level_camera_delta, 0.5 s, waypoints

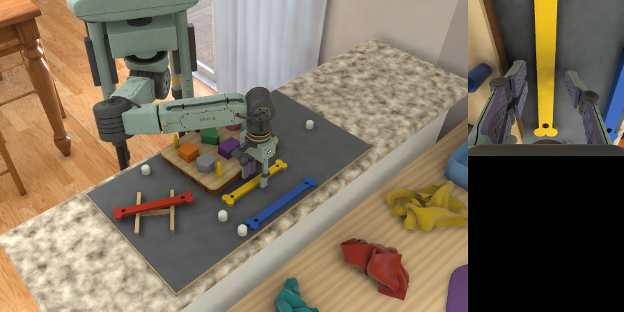R 62 914 910, -1 100 0, 67 1 -74, 47. Base. Camera 954, 0 68 74, 100 0 0

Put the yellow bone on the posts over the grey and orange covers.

R500509500500499500453 B499500500
